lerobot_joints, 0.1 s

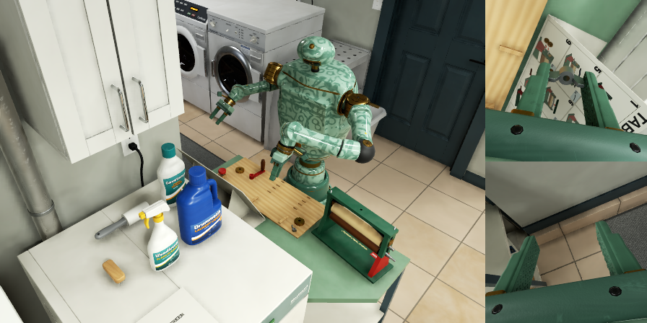R joints -51 19 50 127 -129 46 -29, 240 -531 875, 74 -16 -65, -21 -98 1, 62. L joints 91 42 -74 103 -140 108 129, 545 181 1051, 30 -8 -95, 92 27 27, 35. Torso joints 327. Base. Camera 1539 960 2098, -57 -55 -61, -70 71 1
{"right_j1.pos": -51.4, "right_j2.pos": 18.9, "right_j3.pos": 50.3, "right_j4.pos": 126.6, "right_j5.pos": -129.1, "right_j6.pos": 45.7, "right_j7.pos": -29.3, "right_grip.pos": 56, "left_j1.pos": 91.1, "left_j2.pos": 41.8, "left_j3.pos": -74.1, "left_j4.pos": 102.9, "left_j5.pos": -139.6, "left_j6.pos": 108.5, "left_j7.pos": 129.0, "left_grip.pos": 31, "t1.pos": 327.3, "forward.pos": 0.0, "left.pos": 0.0, "turn_left.pos": 0.0}

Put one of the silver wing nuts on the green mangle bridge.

{"right_j1.pos": -51.4, "right_j2.pos": 18.9, "right_j3.pos": 50.3, "right_j4.pos": 126.7, "right_j5.pos": -129.3, "right_j6.pos": 45.8, "right_j7.pos": -29.3, "right_grip.pos": 56, "left_j1.pos": 91.7, "left_j2.pos": 50.2, "left_j3.pos": -73.4, "left_j4.pos": 104.0, "left_j5.pos": -138.1, "left_j6.pos": 108.8, "left_j7.pos": 124.5, "left_grip.pos": 1, "t1.pos": 327.3, "forward.pos": 0.0, "left.pos": 0.0, "turn_left.pos": 0.0}
